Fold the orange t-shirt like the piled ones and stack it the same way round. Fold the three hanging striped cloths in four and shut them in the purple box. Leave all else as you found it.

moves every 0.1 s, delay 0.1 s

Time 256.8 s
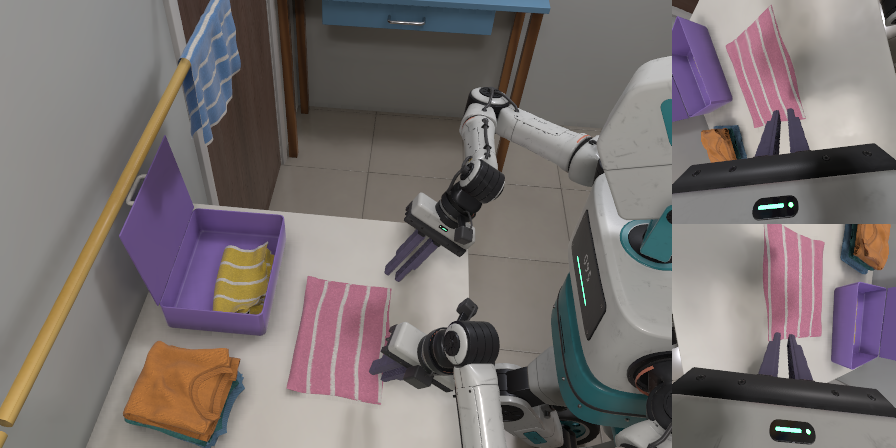C548 R531744439447584492419452533014e582705517 L521744387461587532581549466014e559715297

R499496494495516496500 L491495504495515497500
R499497493495515496500 L491496505494515497500
R499497493495515495530 L491497504494515497530
R499498493495516495500e487494483 L491498504494516497500
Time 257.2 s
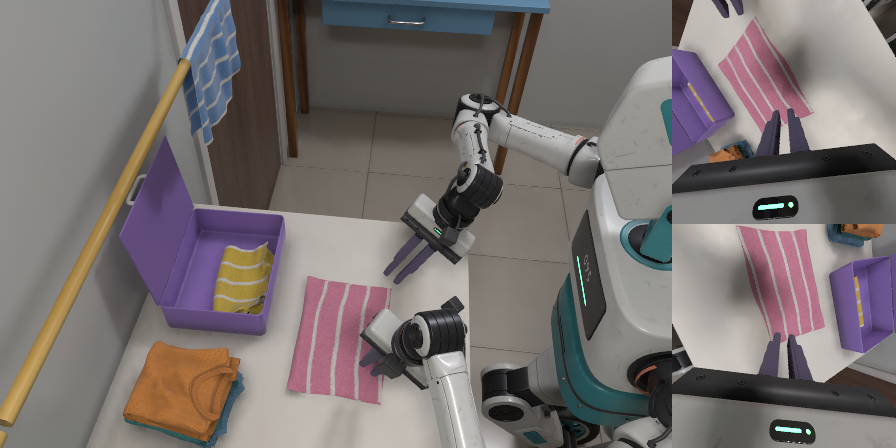C548 R531742437452588497426461556014e576704510 L517742389473591532572541444014e555712302

R499499492495516496500e489494486 L491499504495516497500
R499499493495515496500e491490487 L492500504495515497500
R499500493496515496500e492487489 L492500504494514498500e495496508
R499500492496514496500e493485489 L493500504494514498500e491492516
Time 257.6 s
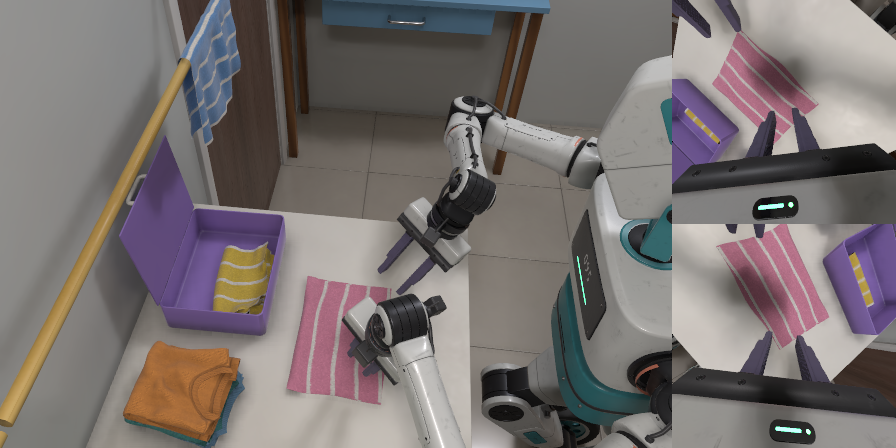C548 R530742433457590502440470575044e571699504 L513742391485595529558532425044e551709309

R499500492495514496500e495484491 L493500505494514497500
R499500493495515496500 L493500505495514497500
R499500492495515496500 L493500505495514497500
R499501491495514495500e494495488 L493501504495514498500
